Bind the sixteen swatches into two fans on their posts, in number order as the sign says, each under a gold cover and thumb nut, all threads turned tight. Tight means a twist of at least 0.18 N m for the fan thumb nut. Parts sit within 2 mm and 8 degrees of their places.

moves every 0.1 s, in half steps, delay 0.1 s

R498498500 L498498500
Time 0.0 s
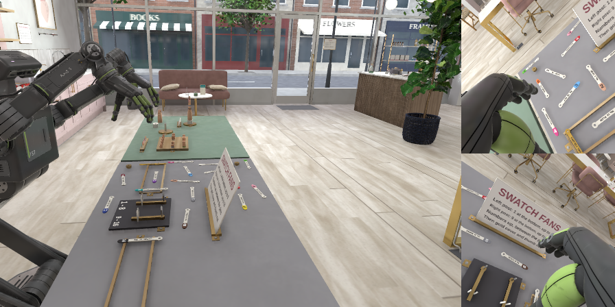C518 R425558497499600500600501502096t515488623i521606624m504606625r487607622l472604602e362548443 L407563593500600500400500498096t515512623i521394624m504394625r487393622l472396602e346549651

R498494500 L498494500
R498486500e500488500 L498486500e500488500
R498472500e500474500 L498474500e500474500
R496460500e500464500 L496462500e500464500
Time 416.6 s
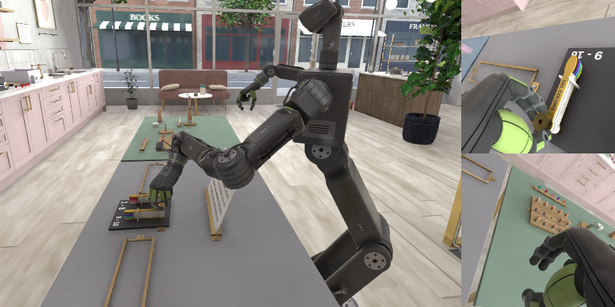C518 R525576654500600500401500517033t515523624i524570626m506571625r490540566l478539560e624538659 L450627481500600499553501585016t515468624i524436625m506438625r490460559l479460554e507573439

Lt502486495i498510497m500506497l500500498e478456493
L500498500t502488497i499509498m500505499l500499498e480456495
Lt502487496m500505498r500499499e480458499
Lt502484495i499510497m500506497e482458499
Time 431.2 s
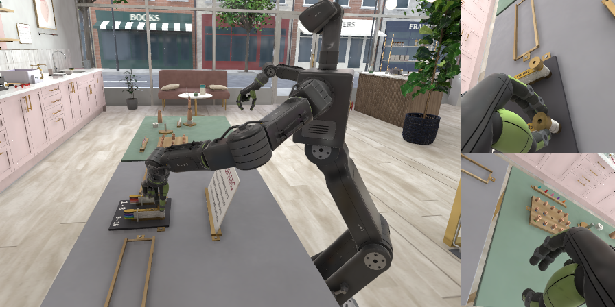C518 R525576654500600500401500517033t515523624i524570626m506571625r490540566l478539560e624538659 L449628480500600500527500404016t514468624i523435625m506437624r490457556l478458551e514559422

L504500498500602500500
L504500500498608500500t503483494i498511497m500505498
L504500500498586498500t502491498i499506499m500503499
L504498498498542498500t500499500i501500500m500499500
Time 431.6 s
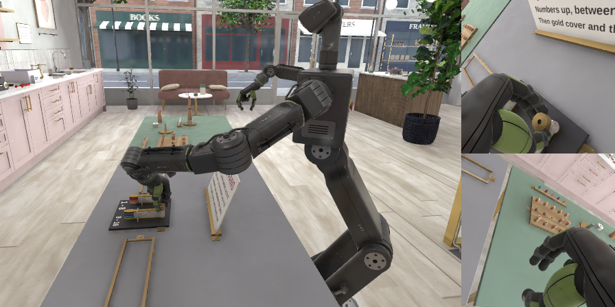C518 R525576654500600500401500517033t515523624i524570626m506571625r490540566l478539560e624538659 L449628480500600501456500410017t514469624i524436625m506437624r490457556l478458551e503564438

Lt500502500i500497500m500497500
Lt499503499i500495499m500495500
Lt500507500i500494500m500493501r500501502l500501501
Lt501506500i500497500m500493501r501504503l500500503
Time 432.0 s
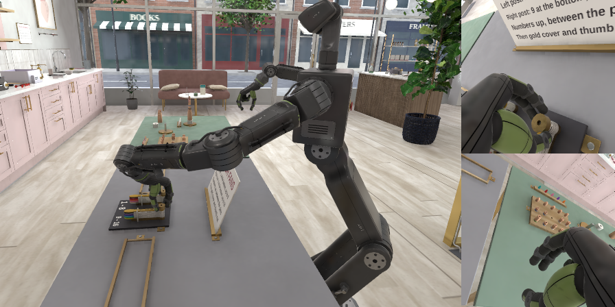C518 R526576654500600500401500517033t515523624i524570626m506571625r490540566l478539560e624538659 L449628480500600500447500415024t513472624i524432625m506433624r490457556l478458551e502564440

Lm500498500r500501505l500501503
Lt501501500r500501504l501502506
L502496500500478502500m500501500r500499505
L502494498500436502500l500500503
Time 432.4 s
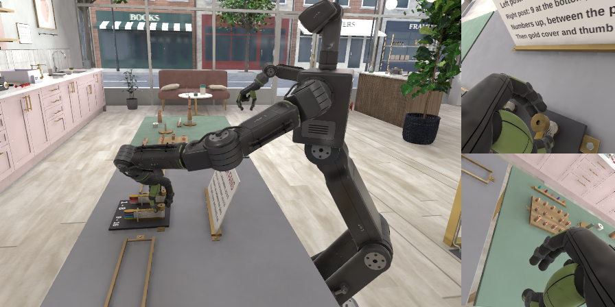C518 R525576654500600500401500517033t515523624i524570626m506571625r490540566l478539560e624538659 L449628480500600500448500414032t514477624i524430625m506430625r490459561l478460556e503564438

L504494496500404500500r500500502l500500502e559480416
L504496496500394500500r500500502
L502496498502402502500
L500496500502414502500r500500502
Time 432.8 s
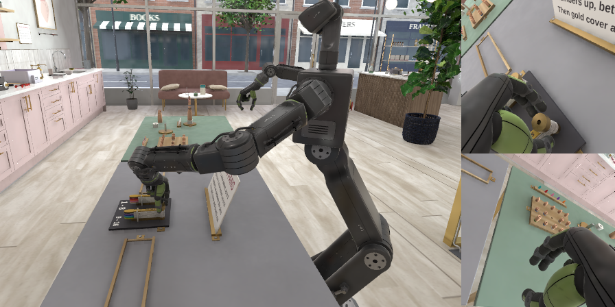C518 R526576653500600500401500517033t515523624i524570626m506571625r490540566l478539560e624538659 L450628480501600499513499401032t515477624i524430625m506429625r490459565l478461559e515559422

L502498500500424502500r500501501
L502498502500430502500
L504498502502436500500
L504498500502438500500
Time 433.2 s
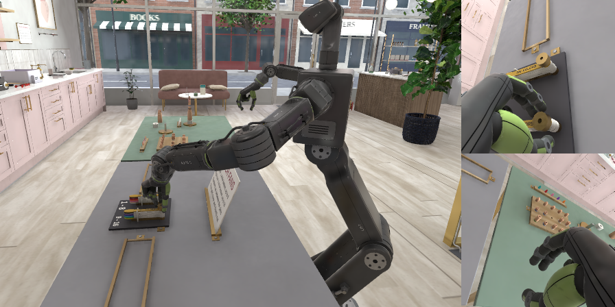C518 R525576654500600500401500517033t515523624i524570626m506571625r490540566l478539560e624538659 L449627480500600499563499422032t515477624i524430625m506429625r490460566l478461559e520554416

L502498498502438500500
L502498500500434500500
L500498500500430502500
L498496500500426502500
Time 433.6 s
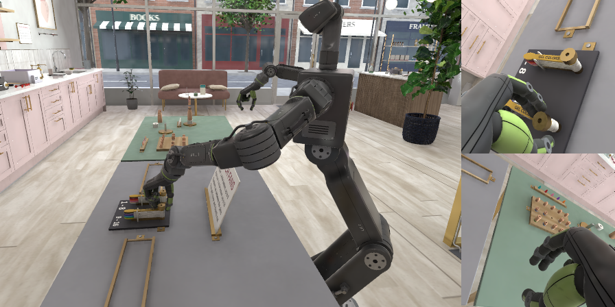C518 R525576654500600500401500517033t515523624i524570626m506571625r490540566l478539560e624538659 L450628480501600500591499459032t515477624i524430625m506429625r490460566l478461559e521556416

L500496500500414502500
L500498500500400502500
L500498500500394502500
L502498500500392500500
